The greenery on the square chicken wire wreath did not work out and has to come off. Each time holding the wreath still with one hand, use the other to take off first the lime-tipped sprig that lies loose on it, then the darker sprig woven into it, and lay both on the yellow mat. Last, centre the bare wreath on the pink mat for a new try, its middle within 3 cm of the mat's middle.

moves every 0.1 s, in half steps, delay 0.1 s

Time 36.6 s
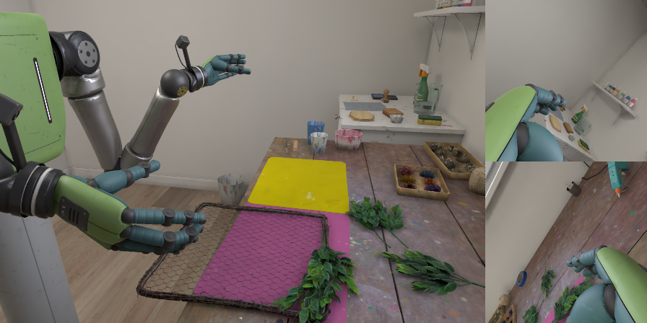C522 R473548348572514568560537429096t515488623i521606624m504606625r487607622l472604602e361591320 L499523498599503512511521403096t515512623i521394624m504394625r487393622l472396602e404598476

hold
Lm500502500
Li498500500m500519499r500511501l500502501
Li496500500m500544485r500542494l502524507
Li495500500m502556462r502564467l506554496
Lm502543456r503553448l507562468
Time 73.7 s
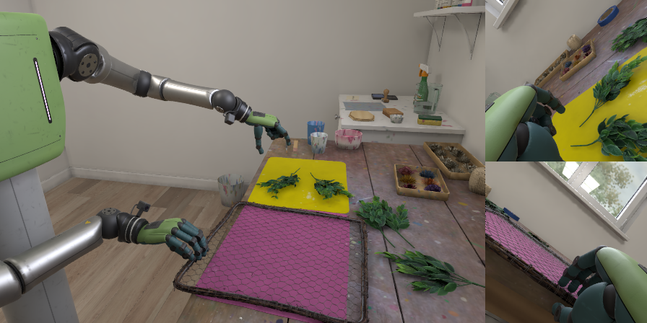C522 R469618408569570482568428483028t516528624i521571625m504572625r487569621l472569609e377596345 L522590507532594511406531511054t517500624i515406625m506456574r490460566l479461560e408542544

R476462504t500480501i500518501m500517501r500515501l500520499 Lt498501500
R476458501500500503500t500481500i500514500m500517500r500517501l501518497e495500491
R478454498503500510500i500508500m500510500r500515500l501511497e496500489 Lt499500500
R483444489504500518500i500502500m500504500e496500492
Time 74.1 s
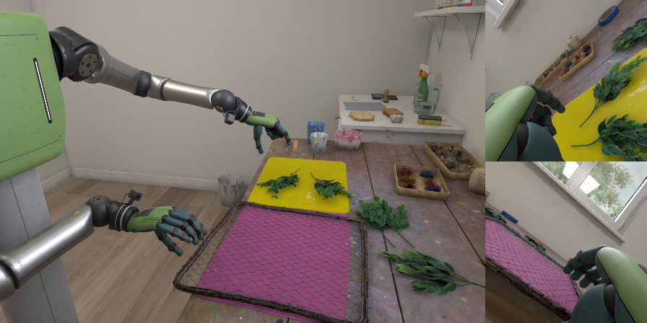C522 R464610408568571483569430482074t515504625i521594625m504593626r487588623l472593608e375596344 L522590507532594511406531511055t515501624i515406625m506456574r490460566l479461560e408542544

R486436482506500525500e499500494
R489438481507500526500i500499500e504498501
R491446483506500522500e508498506
R493460487503500515500e509500507
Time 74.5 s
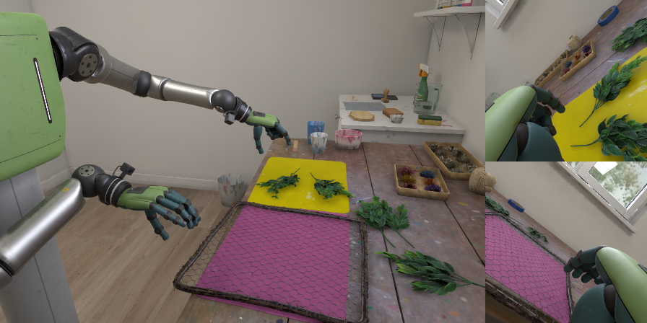C522 R460597405554583487581444480080t515499624i521594625m504595626r487594622l472595607e375596343 L522590507532594511406531511055t515501624i515406625m506456574r490460566l479461560e408542544

R496476492503500510500
R498488496
hold
hold
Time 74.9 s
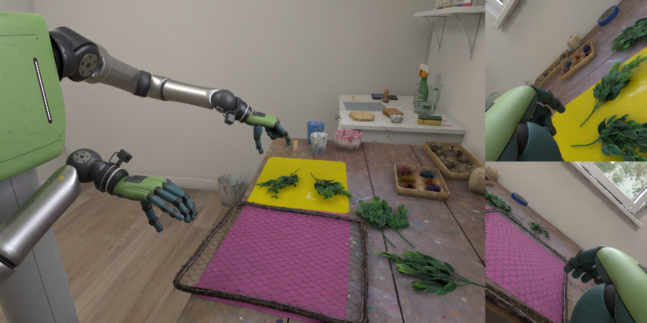C522 R459593403549587488584450479080t515499624i521594625m504595626r487594622l472595607e376596344 L522590507532594511406531511055t515501624i515406625m506456574r490460566l479461560e408542544

hold
hold
hold
hold
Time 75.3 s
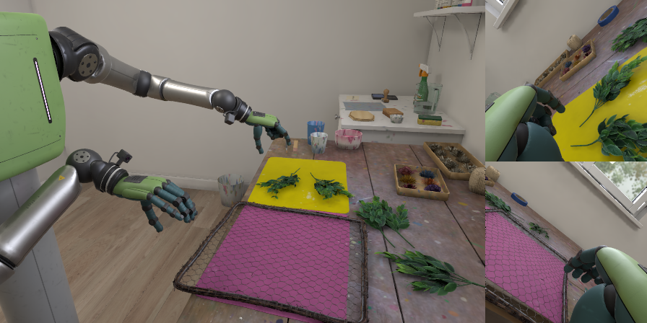C522 R459593403549586488584450479080t515499624i521594625m504595626r487594622l472595607e376596344 L522590507532594511406531511055t515501624i515406625m506456574r490460566l479461560e408542544

hold
hold
hold
hold
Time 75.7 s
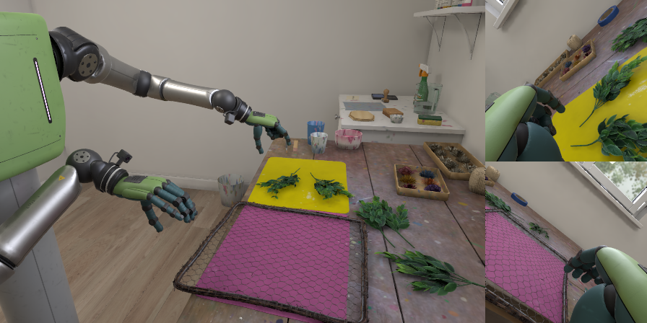C522 R459593403549586488584450479080t515499624i521594625m504595626r487594622l472595607e376596344 L522590507532594511406531511055t515501624i515406625m506456574r490460566l479461560e408542544

done
